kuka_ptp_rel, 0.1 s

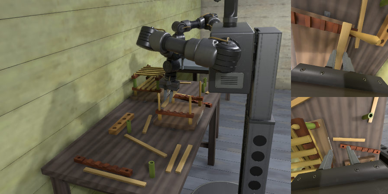R joints 128 78 -131 117 -84 6 43, 373 -519 208, 0 1 -100, -99 12 0, 44. L joints 101 -19 -112 104 -66 -3 114, 374 -86 132, 13 -2 -99, 98 -13 13, 21. Torso joints 762. Base. Camera 91 1308 715, 27 -89 -37, -96 -27 -6

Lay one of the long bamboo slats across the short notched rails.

R: PTP_REL {A1 2.28, A2 0.09, A3 -2.96, A4 -3.01, A5 0.15, A6 0.26, A7 0.56}
L: PTP_REL {A1 0.03, A2 0.03, A3 0.03, A4 -0.11, A5 0.03, A6 0.09, A7 -0.13}
L: GRIP(0.0)
SET_torso({t1 -3.0})
